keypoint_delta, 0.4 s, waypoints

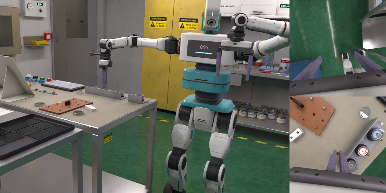R -237 416 1820, -1 100 0, 6 1 100, 11. L 429 241 1375, 0 100 0, -88 0 47, 128. Base. Camera 512, 1 25 97, 100 -5 0

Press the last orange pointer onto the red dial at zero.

R499504591503501512502501491 L500499500 B500500500
